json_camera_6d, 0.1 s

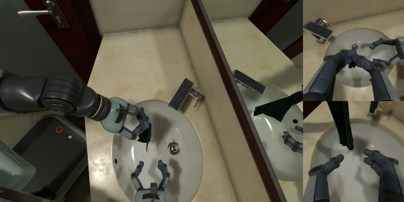R -3 226 567, 0 -55 84, 100 6 4, 48, tips 0 -33 146, 12 32 147, -12 33 147. L -25 75 490, 61 37 70, -16 92 -35, 0, tips 0 3 142, 12 -1 143, -12 -9 146. Camera 1451, 6 -34 -94
{"right": {"position": [-0.003, 0.226, 0.567], "rotation": [0.074, -0.835, -0.545, 0.997, 0.064, 0.039], "gripper": 0.048, "thumb": [0.000, -0.033, 0.146], "index": [0.012, 0.032, 0.147], "middle": [-0.012, 0.033, 0.147]}, "left": {"position": [-0.025, 0.075, 0.490], "rotation": [0.776, -0.103, -0.623, -0.159, 0.923, -0.351], "gripper": 0.000, "thumb": [0.000, 0.003, 0.142], "index": [0.012, -0.001, 0.143], "middle": [-0.012, -0.009, 0.146]}}

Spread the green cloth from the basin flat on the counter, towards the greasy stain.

{"right": {"position": [-0.021, 0.210, 0.585], "rotation": [0.124, -0.788, -0.603, 0.989, 0.147, 0.013], "gripper": 0.038, "thumb": [0.000, -0.027, 0.145], "index": [0.012, 0.027, 0.146], "middle": [-0.012, 0.028, 0.146]}, "left": {"position": [-0.025, 0.075, 0.490], "rotation": [0.776, -0.103, -0.623, -0.159, 0.923, -0.351], "gripper": 0.000, "thumb": [0.000, -0.016, 0.131], "index": [0.012, 0.011, 0.136], "middle": [-0.012, 0.012, 0.136]}}
